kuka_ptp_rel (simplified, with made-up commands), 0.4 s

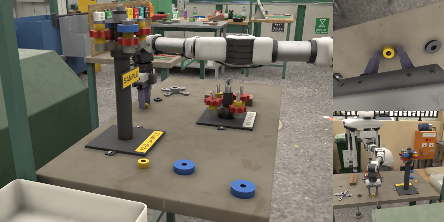R joints -3 91 92 41 88 90 159, 901 -215 870, -1 1 -100, -30 -95 0, 45. Torso joints 614. Base. Camera 794 1013 1265, 2 -94 -33, -100 -2 0

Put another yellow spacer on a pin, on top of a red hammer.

PTP_REL {A1 0.04, A2 -0.23, A3 0.09, A4 -0.06, A5 0.08, A6 -0.29, A7 0.02}
GRIP(15.8)
